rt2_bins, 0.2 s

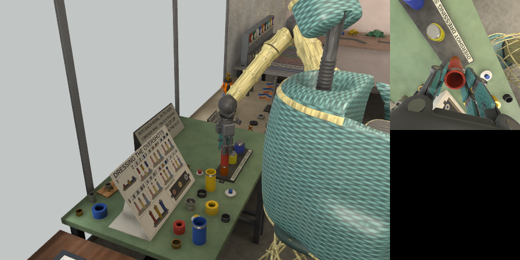R 531 -266 159, 0 -1 -100, -80 60 -1, 38. Base. Camera -238 1031 1064, 52 -71 -47, -81 -59 0

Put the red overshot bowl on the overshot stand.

0 128 128 127 129 128 70 190 128 128 128
